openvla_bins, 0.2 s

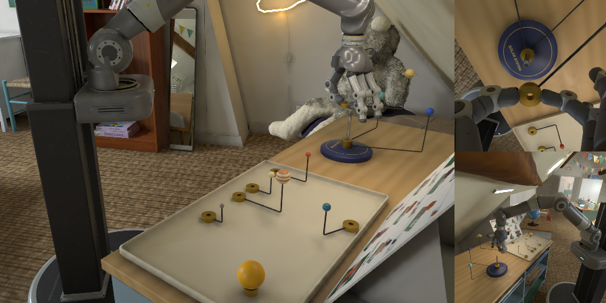R 352 -136 1175, 2 92 40, 48 34 -81, 27, tips 0 -26 157, 30 94 176, 0 24 159, -30 95 176. Base. Camera 1207, 0 -92 -38

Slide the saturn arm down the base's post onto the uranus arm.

141 130 144 129 125 127 20 128 128 128 128 128 128 128 128 128 128 128 128 128 128 128
